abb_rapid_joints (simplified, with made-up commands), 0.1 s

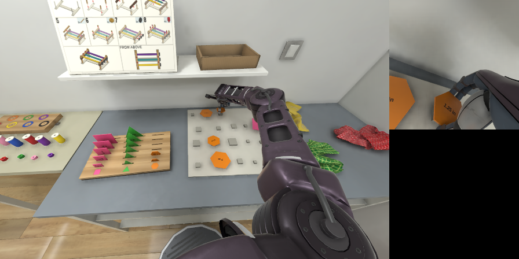R joints 88 48 -118 49 -111 48 -107, 610 -485 55, 1 -1 -100, 61 -79 2, 48, tips 13 8 105, 20 69 106, 5 68 105, -8 35 50, -18 34 45. Torso joints 636. Base. Head -28 47. Camera 122 -41 557, 60 -32 -73, -47 -88 0
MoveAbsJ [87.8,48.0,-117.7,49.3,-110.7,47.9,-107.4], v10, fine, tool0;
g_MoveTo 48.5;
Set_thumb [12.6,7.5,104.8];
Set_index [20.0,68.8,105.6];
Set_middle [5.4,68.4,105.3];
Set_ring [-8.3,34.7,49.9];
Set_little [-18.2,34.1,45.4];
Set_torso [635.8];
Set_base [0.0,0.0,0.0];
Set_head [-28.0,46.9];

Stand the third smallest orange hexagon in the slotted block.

MoveAbsJ [89.7,48.3,-118.7,54.6,-113.3,52.3,-100.6], v300, fine, tool0;
g_MoveTo 33.5;
Set_thumb [12.7,13.6,104.6];
Set_index [19.9,66.2,105.5];
Set_middle [5.2,65.4,105.3];
Set_ring [-8.3,34.9,49.7];
Set_little [-17.9,34.1,45.3];
Set_base [0.0,0.2,0.0];
Set_head [-28.1,46.9];
